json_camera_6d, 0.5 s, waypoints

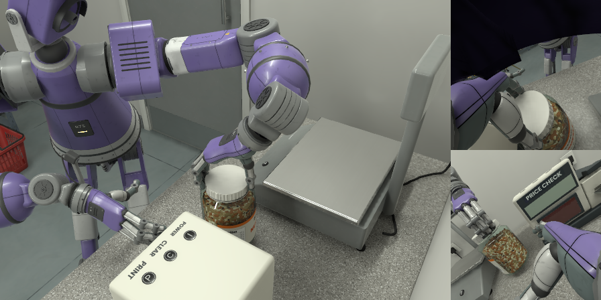R -155 120 877, 84 -3 54, 47 53 -71, 96, tips 15 -36 106, 21 130 107, 4 130 108, -13 131 105. L 5 62 811, 5 79 61, 95 15 -27, 82, tips 15 0 125, 21 -98 125, 4 -98 125, -13 -93 122. Camera 735, -4 -79 -62
{"right": {"position": [-0.155, 0.120, 0.877], "rotation": [0.265, -0.848, -0.460, 0.467, 0.530, -0.708], "gripper": 0.096, "thumb": [0.015, -0.036, 0.106], "index": [0.021, 0.130, 0.107], "middle": [0.004, 0.130, 0.108], "ring": [-0.013, 0.131, 0.105]}, "left": {"position": [0.005, 0.062, 0.811], "rotation": [0.299, -0.599, 0.742, 0.953, 0.145, -0.267], "gripper": 0.082, "thumb": [0.015, 0.000, 0.125], "index": [0.021, -0.098, 0.125], "middle": [0.004, -0.098, 0.125], "ring": [-0.013, -0.093, 0.122]}}

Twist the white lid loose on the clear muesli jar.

{"right": {"position": [-0.098, 0.115, 0.912], "rotation": [0.269, -0.846, -0.461, 0.466, 0.533, -0.706], "gripper": 0.096, "thumb": [0.015, -0.036, 0.106], "index": [0.021, 0.130, 0.107], "middle": [0.004, 0.130, 0.108], "ring": [-0.013, 0.131, 0.105]}, "left": {"position": [-0.050, 0.030, 0.858], "rotation": [0.626, -0.504, 0.595, 0.778, 0.358, -0.516], "gripper": 0.068, "thumb": [0.017, -0.037, 0.123], "index": [0.020, -0.073, 0.126], "middle": [0.005, -0.085, 0.124], "ring": [-0.013, -0.093, 0.122]}}
